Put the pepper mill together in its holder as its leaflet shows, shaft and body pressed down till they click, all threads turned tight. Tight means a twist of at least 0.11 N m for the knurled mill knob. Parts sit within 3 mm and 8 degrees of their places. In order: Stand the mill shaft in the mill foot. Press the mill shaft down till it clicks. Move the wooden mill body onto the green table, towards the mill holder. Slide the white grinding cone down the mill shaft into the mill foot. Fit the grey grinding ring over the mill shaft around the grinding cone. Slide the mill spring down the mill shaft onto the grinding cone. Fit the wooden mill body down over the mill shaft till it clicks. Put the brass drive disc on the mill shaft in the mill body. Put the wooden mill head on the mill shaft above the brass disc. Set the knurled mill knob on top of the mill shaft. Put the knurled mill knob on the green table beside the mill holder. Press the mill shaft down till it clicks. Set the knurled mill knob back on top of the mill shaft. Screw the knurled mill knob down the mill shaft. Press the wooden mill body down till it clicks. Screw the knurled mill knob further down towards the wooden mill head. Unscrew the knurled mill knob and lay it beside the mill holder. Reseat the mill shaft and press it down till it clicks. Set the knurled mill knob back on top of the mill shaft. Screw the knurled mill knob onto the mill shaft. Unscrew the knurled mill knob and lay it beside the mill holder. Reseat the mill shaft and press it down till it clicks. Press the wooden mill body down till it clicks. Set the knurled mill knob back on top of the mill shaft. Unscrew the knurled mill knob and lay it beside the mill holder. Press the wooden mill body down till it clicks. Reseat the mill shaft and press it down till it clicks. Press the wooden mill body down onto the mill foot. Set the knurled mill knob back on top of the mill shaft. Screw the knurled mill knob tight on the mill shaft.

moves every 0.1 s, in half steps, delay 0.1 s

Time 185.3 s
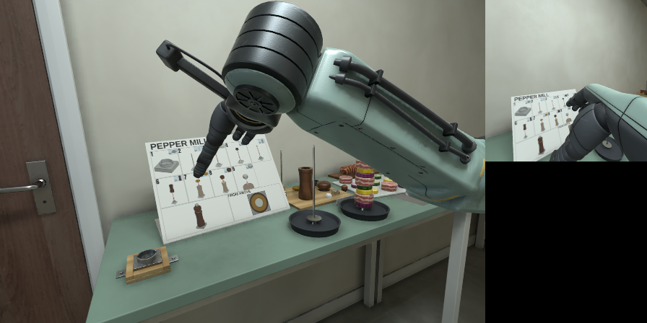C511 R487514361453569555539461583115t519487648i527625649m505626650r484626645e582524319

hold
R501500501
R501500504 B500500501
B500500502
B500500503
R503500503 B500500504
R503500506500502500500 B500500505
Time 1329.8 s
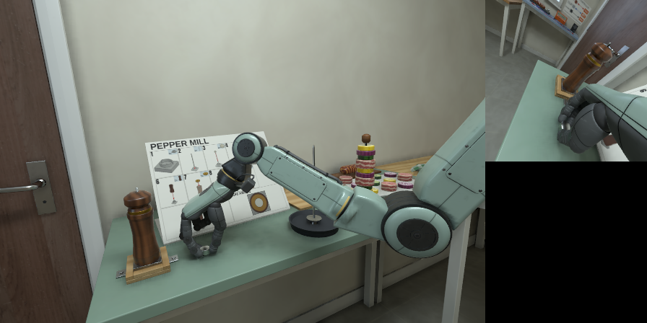C511 R472577380501600500400501501014t518539648i532571649m509573650r487552567e574554351

hold
hold
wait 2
Rt503517495i497490497m499492497
Rt499500500i500499500m500499500
Rt500499500i500501500m500501500
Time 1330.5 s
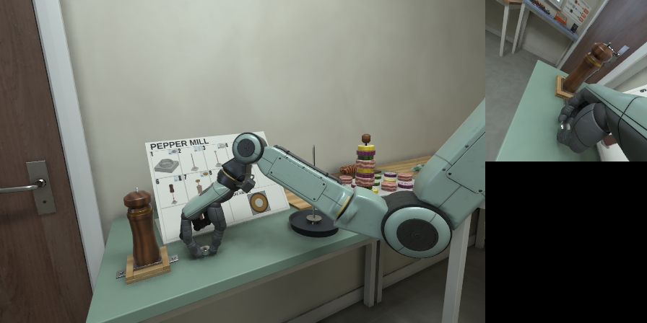C511 R472577380501600500400501501014t519539648i532571650m508573650r487552567e574554351

hold
Rt500500499i500501499m500501499
Rm500501500
Rt500496500i500505500m500505500r500500501
Rt500492500i500510500m500509500r500498505
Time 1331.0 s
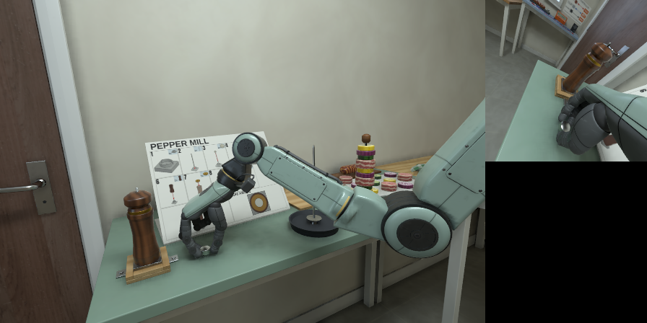C511 R472577380501600500400501501019t519536648i532574649m508576650r487552567e574554351

Rt501491500i499511500m500510499r500498506
Rt501495500i499506500m500505500r500499506
Rm500501500r500499507
Rr500499506
Rm500499500r500498505
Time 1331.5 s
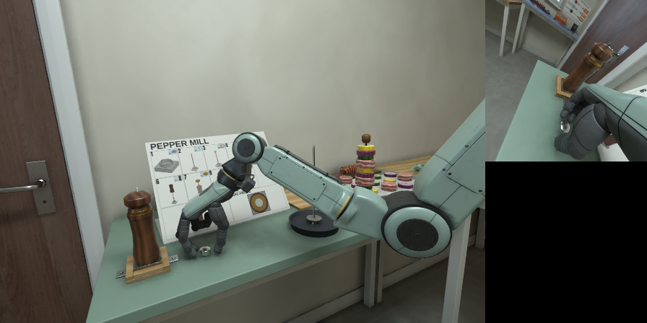C511 R472577380501600500400501501037t520528648i531584649m508585650r487550576e574554351

hold
hold
R500486500
R500470500
R503460500
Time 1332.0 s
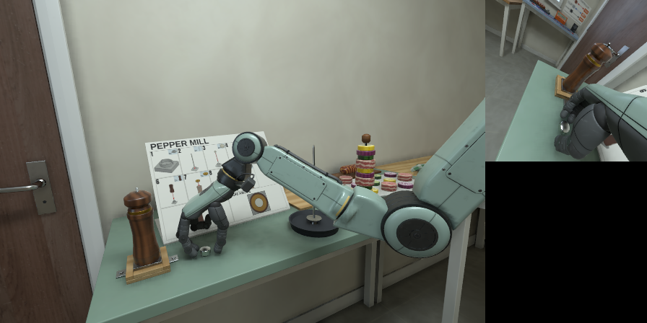C511 R472576379501600500400501501037t520528648i531584649m508584650r487548580e574553351

R504456499
R503456500
R504462502
R504472502
R503480500
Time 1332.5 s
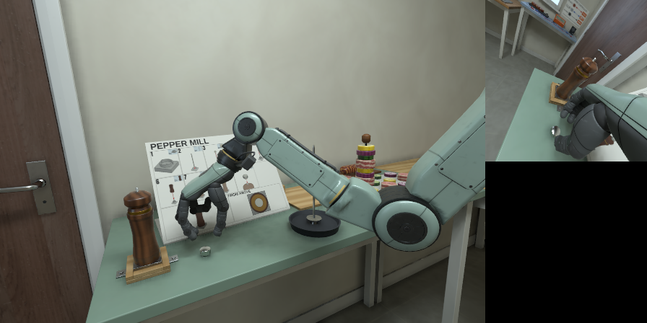C511 R474564380500600501400500501037t520528648i531584649m508584650r487548580e570551353

R500490500
hold
hold
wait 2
Rt500499501i499502501m500499500
Rt499491502i497512503m499491495
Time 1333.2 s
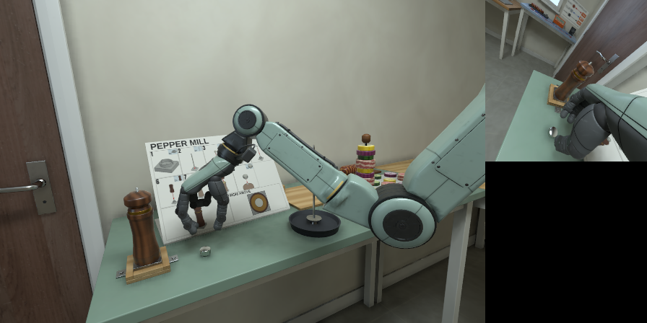C511 R474562380500600500400500501037t520528648i531584650m508584650r487548580e569550353

Rt499476502i494526502m498477475
Rt500466499i494534499m499470453
Rt501472498i491528496m501480451
Rt501480497i494516496m501494471
Ri496506498m501498489
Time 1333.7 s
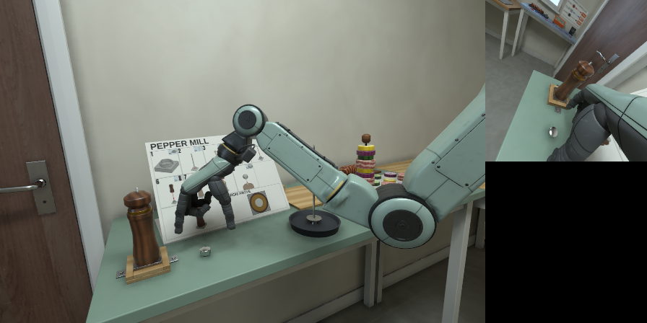C511 R474562380500600500400500501078t520491648i521623649m507553595r487548580e569550353

Rm500500494
hold
hold
R495480510500494500500t500503501i500497501
R487460519500488500500t500507501i500493501
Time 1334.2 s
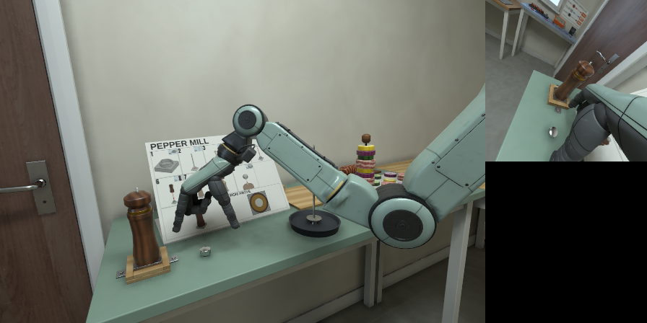C511 R473560380501600501400501499083t520487648i520625649m507553590r487548580e568549354

R481442527498482501500t500510501i500490501
R478428532498476501500t500511500i500490500
R472416538500472500500t499510500i499491500
R466412534500468500500t499510500i499490500
R464414528500466500500t500510500i500489500
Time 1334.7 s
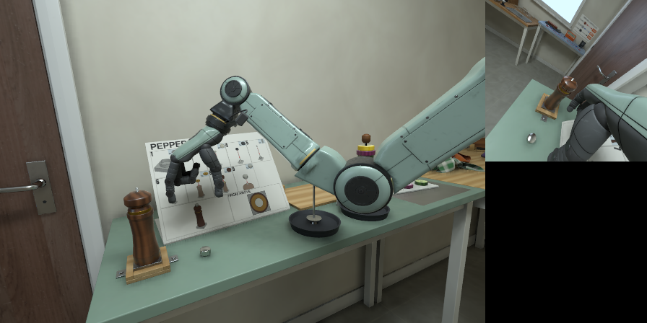C511 R466540389500600500403500475059t519503649i519609650m507553590r487548580e554533367

R462420520500466500500t500510497i500489494
R460430508500466500500t501511490i501489488
R456444495498466501500t502511484i502490484
R454460477498466501500t502509483i502491486
R451474461501466502500t502508489i502491492
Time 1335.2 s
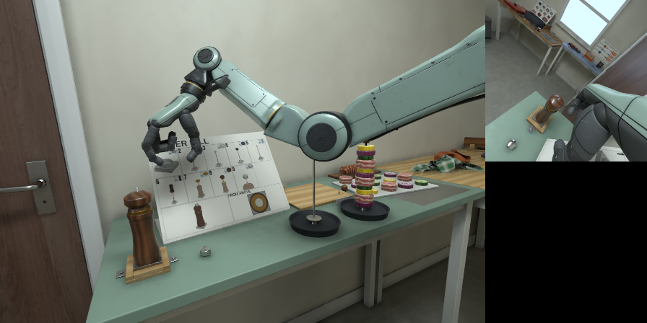C511 R454523389501600500417500444031t522521634i521590633m507553590r487548580e540509374

R446488443501466502500t501508495i502491497
R448502434500466503500t500510499i501490500
R454516437500470503500i501495500
R461528449500476500500t500505500i500495500
R476540468500486500500t500505500i500496500
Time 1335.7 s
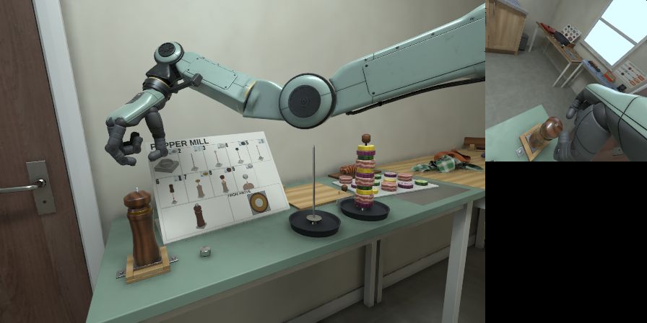C511 R441525373501600500438501422014t522533629i523579630m508553589r487548580e531493368

R490544488t500498499i500498499
R499538498500500503500t501504498i502492497m500500498r500501498
R500526500t500499500i500499500m501500500r500501500
R501514502t500503500m500500501
Ri500500501m500500501r500500501
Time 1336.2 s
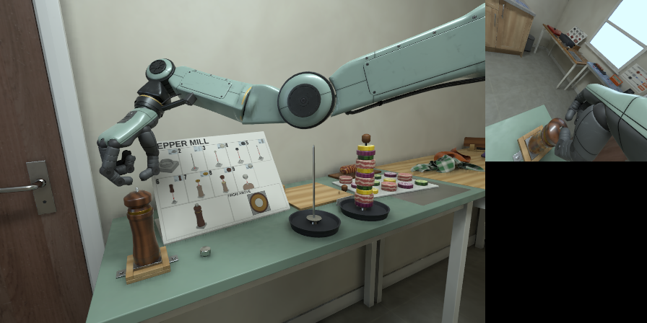C511 R440533372500600500440500420009t522535628i524573629m508553589r487549579e531495367

R500500500t501508497i501493497m500500497r500500498
Rt500501500i500501500m500499500r500499500
Rt500500501m500500501
hold
Rr500500501
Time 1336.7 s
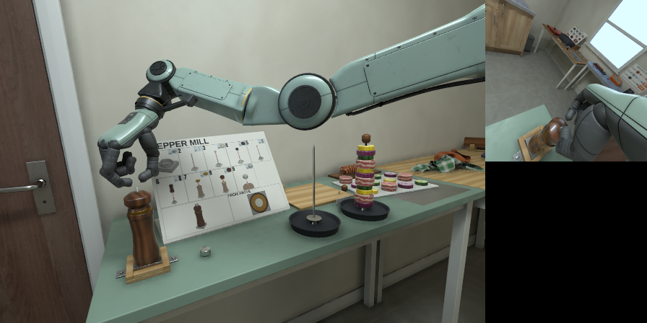C511 R440533372500600500440500420007t522538629i524575630m508552590r487548579e531496367

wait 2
R500506500
R500512500t500504499i500497499m500500499r500500499
R500514500t500502500i500499500m500499500r500501500
R500514500m500499500
R500512500t500504498i500496498m500500498r500500498
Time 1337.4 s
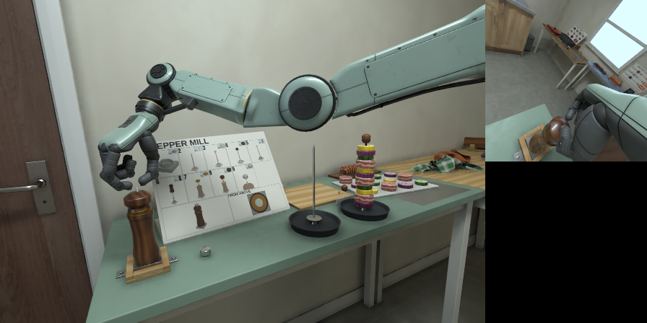C511 R440535372500600500440500420004t523540628i524574630m508552589r487548579e531497367

R500510500t500499500i500500501m500501500r500499500
R500506500t500503499i500497499m500501499r500500499
R500504500t500498501i500501501m500500502r500500501
Ri500500501m500500501
hold
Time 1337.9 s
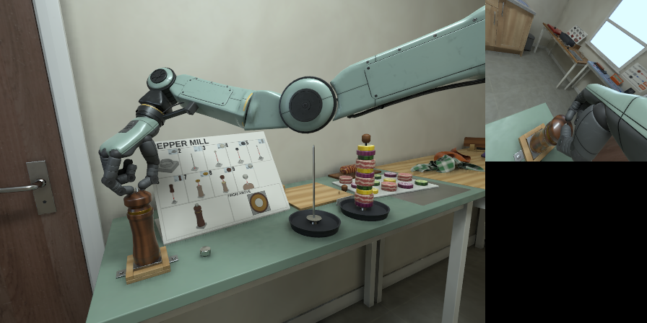C511 R440538372500600500440500420003t522541628i524572630m508552589r487548579e532498366

hold
Ri500501501
hold
Ri499502501
Rt500501500i500499501
Rt500505501i500496501
Rt500505500
Rt500504500i501495500
Rt500504500i501495500
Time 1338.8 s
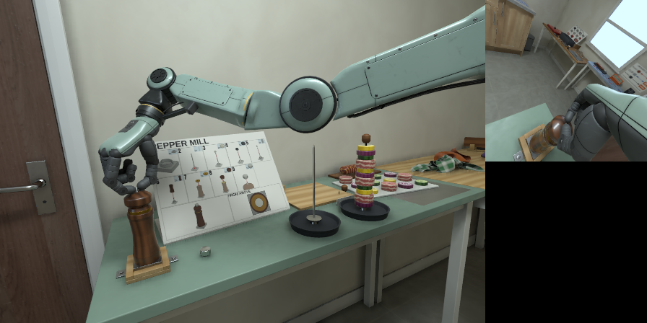C511 R440537372500600500440500420000t522544629i525568631m508552589r487548579e532497366

Rt500498500i500498500
Rt500500499i500500499m500500499
Rt500502498i500499499m500500496r500500497
Rr500500496
Rt500503499i500498500m500500496
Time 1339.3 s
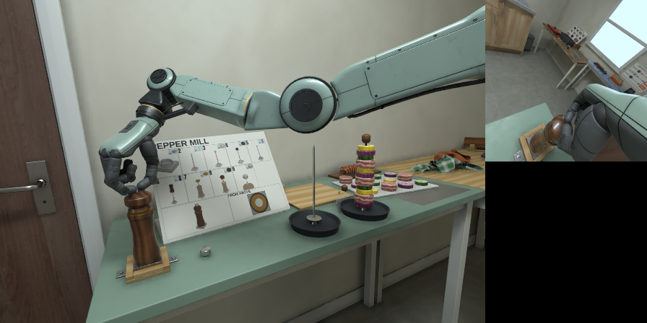C511 R440538372500600500440500420000t522544628i525566630m508553587r487548578e532498366

Rm500500496r500500497
Rm500500496r500500497
Ri500497499m500500496r500500497
Rt500503499m500500496r500501497
Rt501503499r500501497
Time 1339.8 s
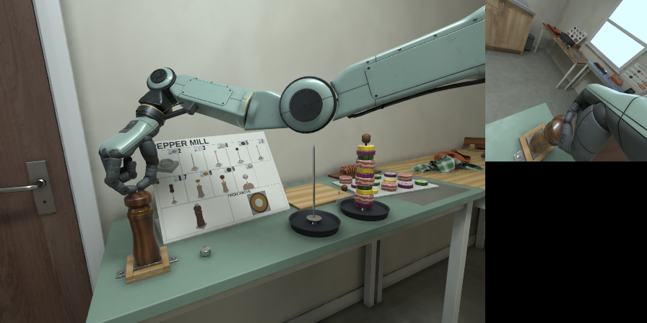C511 R440537372500600500440500420000t522545628i525565630m508553580r487549572e532498366

Rt500502500i500499500m500501498
Rm500501500r500501499
Rt501504499i501497499m500500501r500501500
Rt501507496i501494497
R500500500t502510495i502491496m500500499r500501499
Rm500501498
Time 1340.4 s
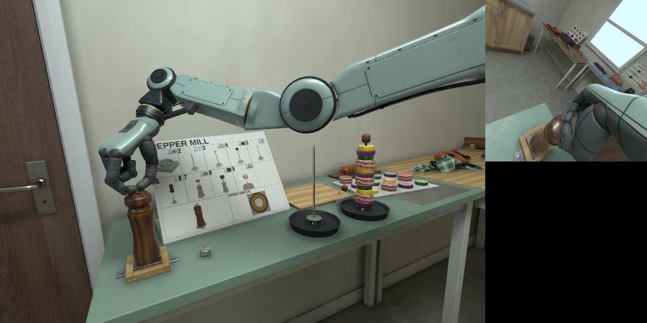C511 R440537372500600500440500420000t522546628i525566630m508553579r487551570e532498366

R500498500m500501497r500501498
R500496500i501491495
R500494500
R500492500m500500499r499500499
R500494500
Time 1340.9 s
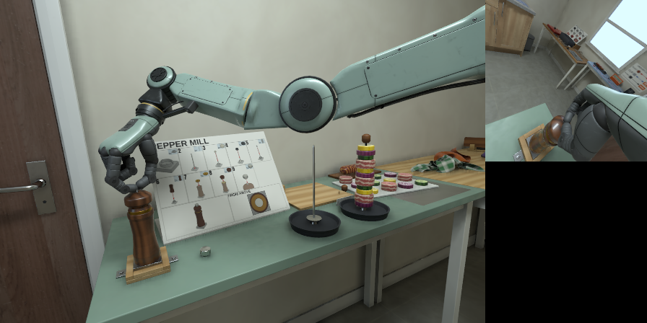C511 R440536372500600500440500420000t523546628i525565631m508554576r487552568e532497367

R500496500
R500496500
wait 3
R500500500
R500502500
R502504499
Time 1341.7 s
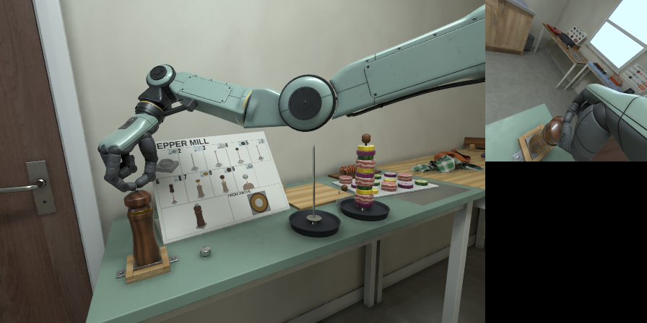C511 R440536372500600500440500420000t523546628i525565631m508554576r486551568e531497367

R503506500
R500506500
R500506500
R500504500
hold
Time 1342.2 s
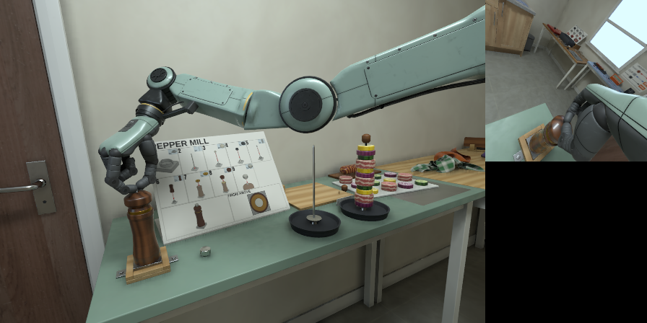C511 R440537372500600500440500420000t523546628i525565631m508554576r486551568e532497366

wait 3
Rt501504498i501495497
Rt500501500i500499500
Rt500499500i500501500
hold
Rt500499500i500501500
R500502500t500499500i500501500
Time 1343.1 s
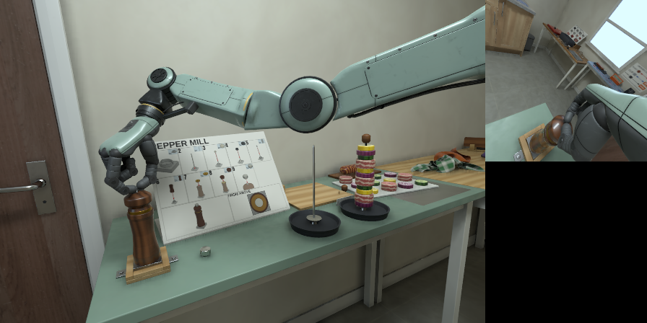C511 R440537372500600500440500420000t522545628i525567631m508554576r486551568e532497367

Rt500495500i499506500m500500501r500500501
Rt500490501i498511500m500499506r500498505
Rt500492500i498511500m500498509r501499506
Rt500497500i498509500m500498509r501499506
Rt500501500i499502500m500500507r500499506
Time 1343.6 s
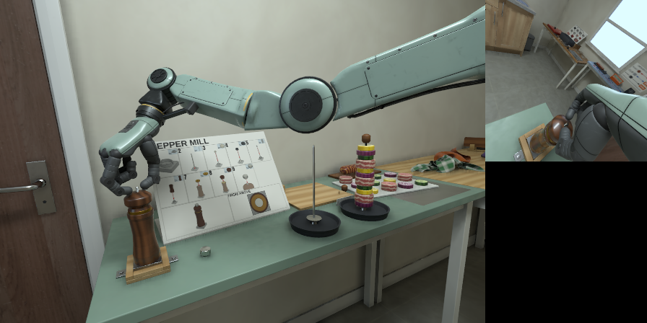C511 R440537372500600500440500420010t522536628i523578630m508552584r487550573e532498366

Ri500498500m500501505r500499505
Ri500496500r500499504
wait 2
Ri500499500r500500501
Rt500500499i500498499
Rt501504498i501495498m500500497r500500497
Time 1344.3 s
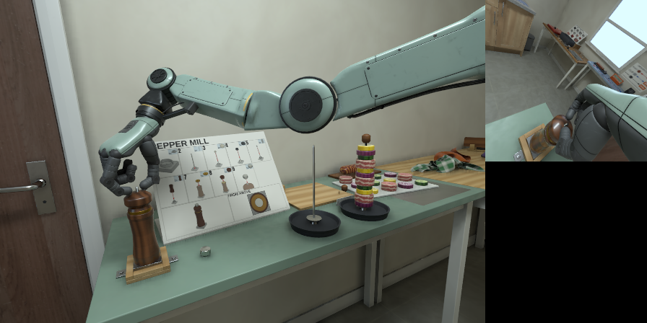C511 R440537372500600500440500420007t522538629i524576630m508553589r487549579e532498366

Rt500502499i500496499m500500496
Rt500499501i500501501m500500501r500500501
hold
R500498500
R500496500
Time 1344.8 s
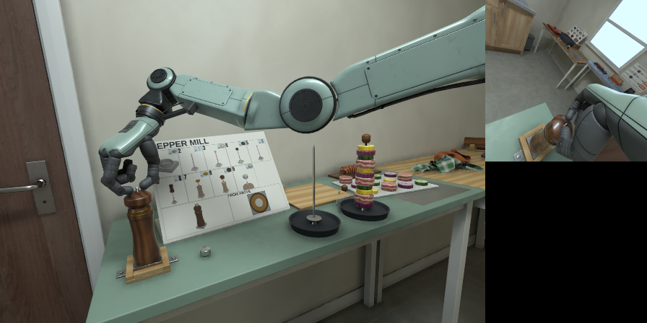C511 R440537372500600500440500420007t522538629i524574630m508553589r487549580e532497366

R500490500
R500484500
R500484500
R501486502
R500490500
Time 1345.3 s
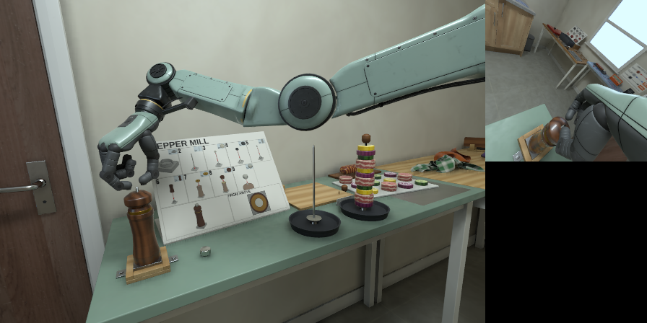C511 R440534372500600500440500420007t522538629i524575630m508553589r487549580e531496367

R500494500
hold
hold
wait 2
R500488500498504501500
R501476502497510503500
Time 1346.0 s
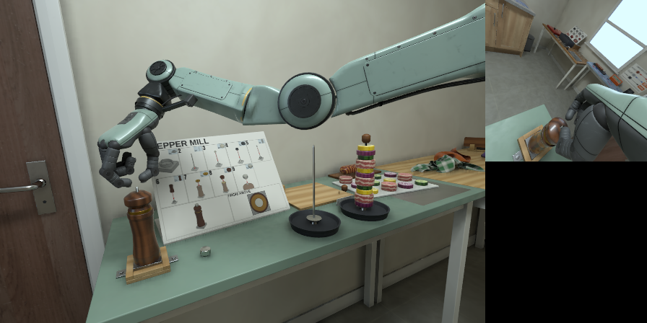C511 R440533372500600500440500420007t522538629i524575630m508553589r487549580e531496367

R503480503495518507500
R504490502494526508500
R504496502492530509500
R503496500492532509500
R504496499492532509500
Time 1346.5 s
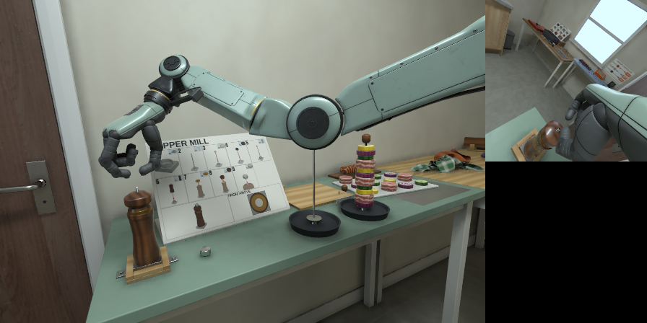C511 R440529372493600496426492434007t522538629i524575630m508553589r487549580e536507367

R504494499493530511500
R504494502492530512500
R504494502491532511500
R504496502492532509500
R504496499493532511500
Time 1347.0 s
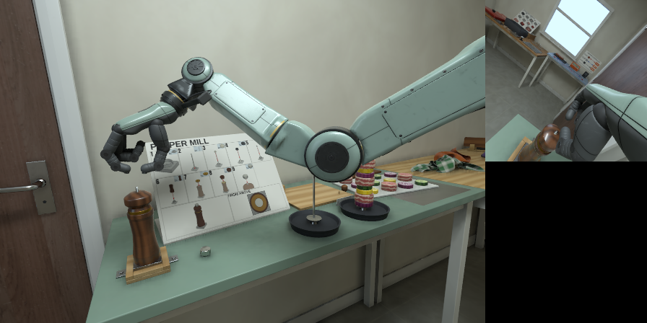C511 R441527372480598492409478464007t522538629i524575630m508553589r487549580e545525363

R504494499493532511500
R504494499492532509500
R503494500492530509500
R503494500493530511500
R504494499493528511500
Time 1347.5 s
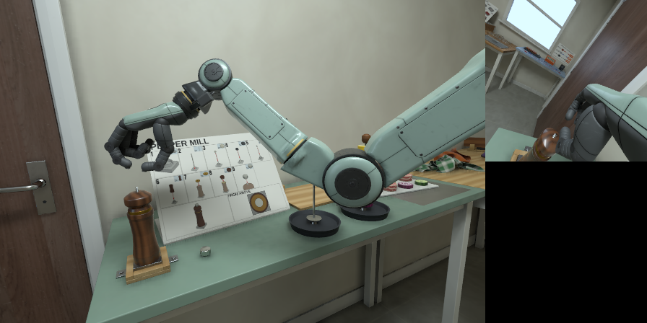C511 R441525373468594493406467495007t522538629i524575630m508553589r487549580e551535357

R503496497494526508500
R502498499495522507500
R500498500497518505500
R501500502498512504500
R503498500498508504500
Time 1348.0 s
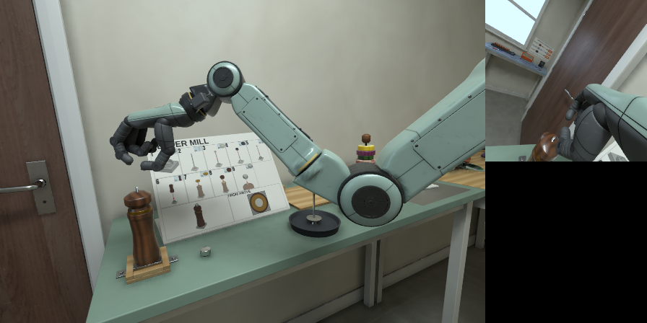C511 R441524372460591496409461517007t522538629i524575630m508553589r487549580e555540352

hold
hold
hold
Ri500501501
Rt515507503i498512506m499499505r500499501
Rt542526499i499540512m498511536r499501521
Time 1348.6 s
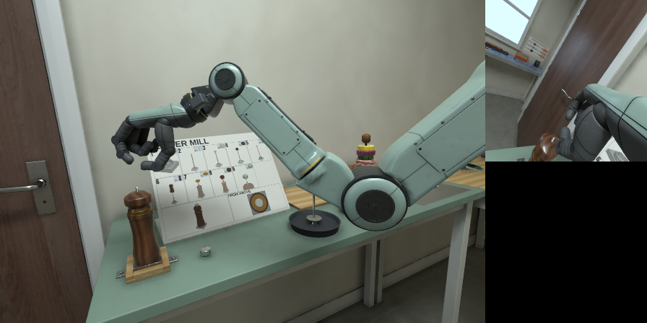C511 R442524372458591496410460519008t525538630i524578632m508552591r487548580e555540352

Rt555546486i505577498m496562560r496528554
Rt543561469i506580480m498616536r493588556
Rt510563460i510554475m500613499r492620516
Rt488546468i508521483m501568476r495595483
Rt484524483i506504496r499534484
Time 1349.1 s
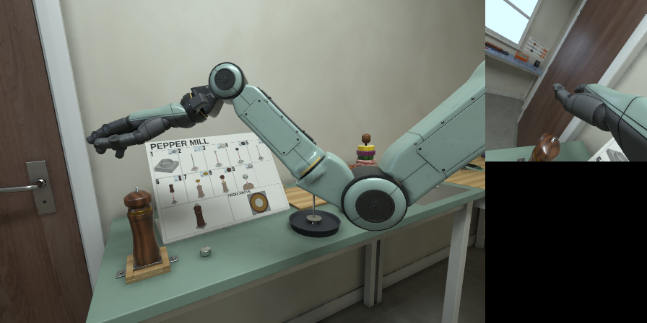C511 R442524372458591496410460519036t578617592i532670619m506674632r478661628e555540352

R500500500t491504499i498488511m499500500r500504497
Rt498483511i490454531m499455521r501476514
Rt491465517i488416534m500397507r504418512
Rt477450512i494403517m502387465r508389472
Rt463448497i499434502m503425441r507413443
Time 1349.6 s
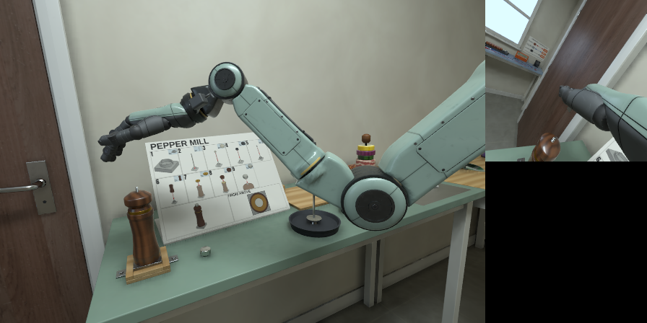C511 R442524372459591496410460519000t563600603i522609653m505601647r480610643e555540352

Rt471462493i502470496r505464449
Rt482479494i500494499
Rt492496495m501499496r500499492
Rt497498498i500496499r500501494
R500506500i501496499m500500499r500501495
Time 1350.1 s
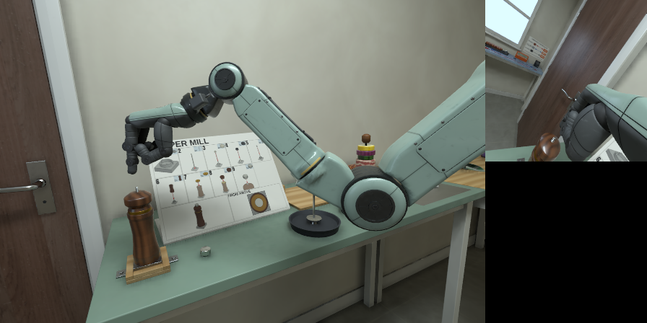C511 R442524372458591496410460519000t529555597i523561650m508553590r487548582e555540352

R500512500t498498500
R500516500t499499500
R500516500
R500512500
R500508500
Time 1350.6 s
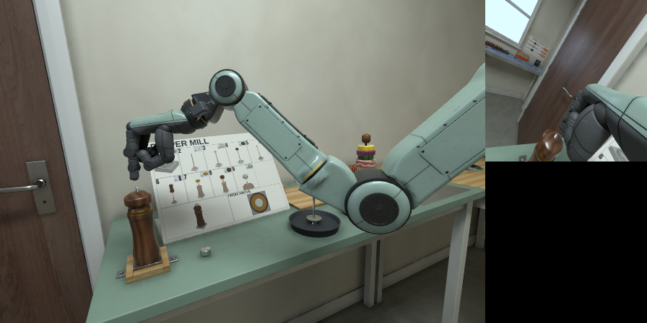C511 R442527372458591496410460519000t527553597i523558649m508553590r487549580e557542351

hold
hold
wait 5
R500504500
R502508499
R502510499
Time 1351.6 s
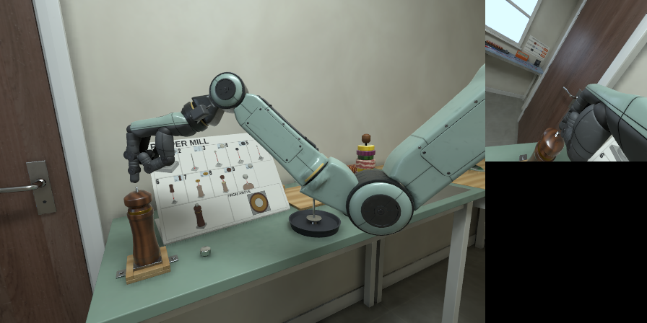C511 R442529372459591496410460519000t527553597i523558649m508553590r487549580e557542351

R500508500
R500508500
R500506500
R498506501
R498506501
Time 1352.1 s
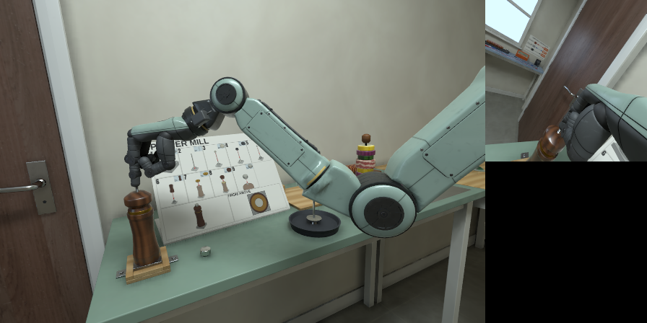C511 R442531372458591496410460519000t527553597i523558649m508553590r487549580e558543351

R498510501
R498512501
R498516501i499499500
R498518501500500497500
R497522500
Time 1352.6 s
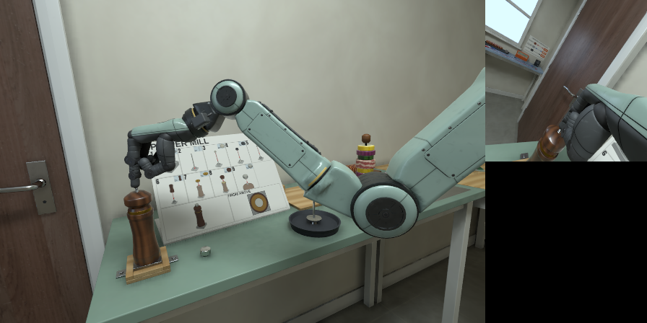C511 R441531373458591496411459519000t527553597i523559649m508553590r487549580e558543351

R497526500i500497499
R497528500i500499500
R496528501i500498499
R496530501
hold
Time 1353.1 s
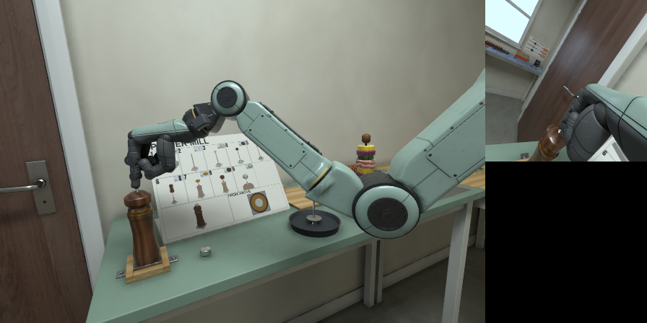C511 R441531372457590496411459519000t527552597i523557649m508553590r487549580e559544351

Ri499501500
Ri499500500
hold
Ri499501500
hold
R497526503
R497522503
R498516501i499502501
R498512501
R498508501
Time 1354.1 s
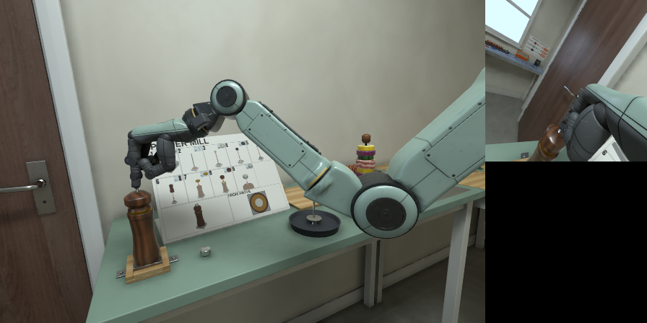C511 R441531372458591496411459519000t527552597i523558649m508553590r487549580e558543351

R500504500i499500500
R500502500
R500500500
R500496500
R500492500
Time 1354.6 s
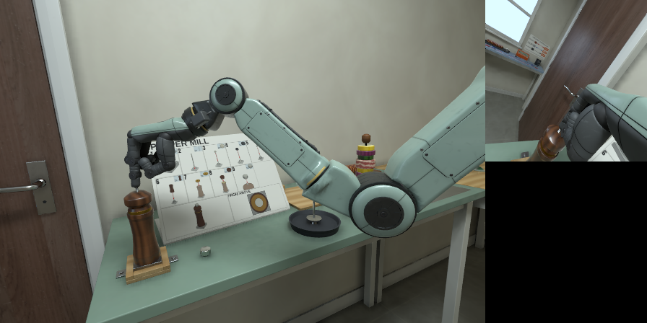C511 R442531372459591496410460519000t527553597i523558649m508553590r487549580e558543351

R500488500
R500488500i500499500
R500492500
R500494500
hold
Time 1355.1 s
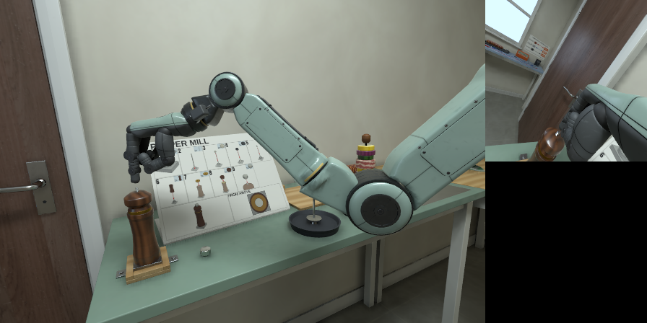C511 R442528372459591496410460519000t527553597i523557649m508553590r487549580e557542351

hold
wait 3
R506482500
R513466502
R522464505
R529470507
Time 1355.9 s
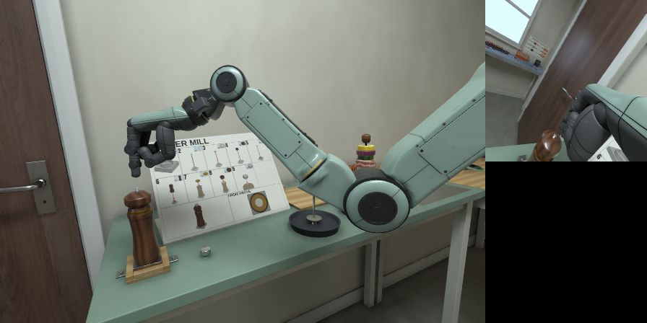C511 R443523373459591497410460519000t527553597i523557649m508553590r487549580e556541352

R528480505
R520488504
R510496502
hold
R500500500
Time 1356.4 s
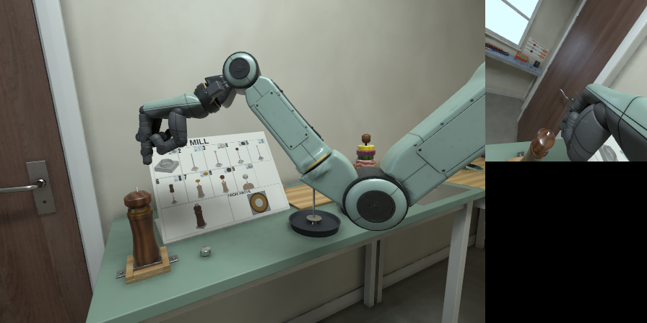C511 R449519374459591496410460519000t527553597i523557649m508553590r487549580e557541353

hold
Ri500501500
Rt499501509i499511503m500500505
Rt497491535i500528506m499503524
Rt494462550i502549504m499529549
Rt494440541i505554498m500556552
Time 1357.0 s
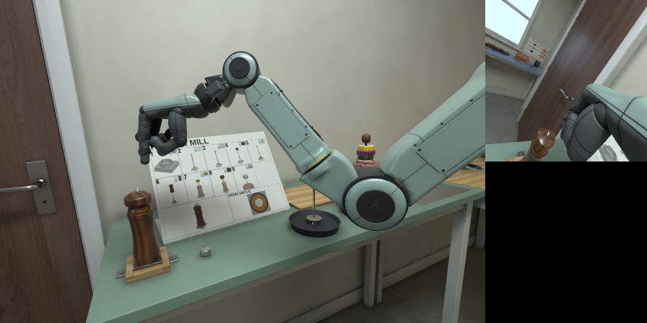C511 R449519374459591496410460519000t526550619i522576653m507553605r487549580e556541354

Rt496447519i506538496m502567534
Rt498468501i506520496m502546511
Rt499487498i504508498m501523501
Rm500507499
hold
